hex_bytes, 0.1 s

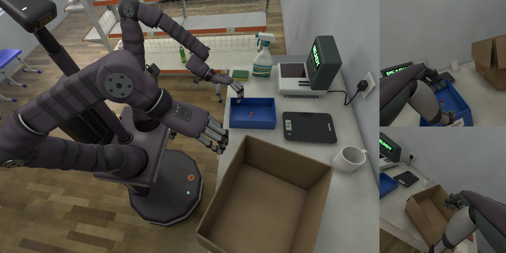R -57 452 281, 0 100 0, 98 0 -19, 114, tips 15 -24 137, 21 109 141, 4 109 141, -13 110 136, -28 111 118. L 79 748 651, 29 81 -51, -89 42 17, 60, tips 15 -4 140, 21 -80 141, 4 -80 141, -12 -81 136, -27 -84 121. Camera 882, -13 81 57, 99 16 0

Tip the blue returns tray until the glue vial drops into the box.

8008008008008008000008008008008008008008008008008008008008008008007EC81D8318008008009A87FF77080080088F80080088F7FF80088B80080087C801
